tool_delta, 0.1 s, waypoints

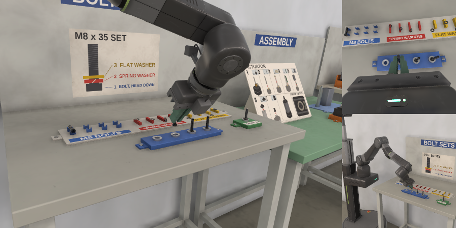R 25 189 609, -36 76 54, 83 0 56, 6. Base. Camera 1116, 2 29 96, 100 -6 0

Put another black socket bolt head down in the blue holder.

R494503502500505500494
